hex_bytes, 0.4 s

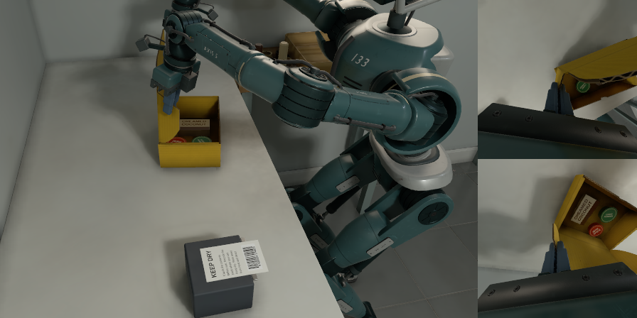R -159 530 1101, -21 97 -13, 64 3 -77, 2. L -144 529 846, -23 97 11, 52 3 85, 2. Base. Camera 718, 2 62 78, 100 -3 0

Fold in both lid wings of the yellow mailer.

8358AE811911772B89FFD7CE8B38188FF88648DFFF800800800
